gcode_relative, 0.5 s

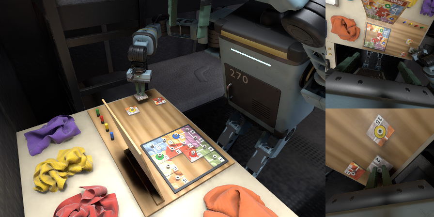R 399 -382 63, 0 0 -100, 75 -66 0, 13. L 431 -19 479, 0 0 -100, 0 -100 0, 110. Base. Camera 786 416 637, -43 -67 -61, -84 54 1

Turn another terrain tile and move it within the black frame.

T1 G91 G1 X3.0 Y127.7 Z10.6 A-0.2 B-0.1 C24.5 S6.3
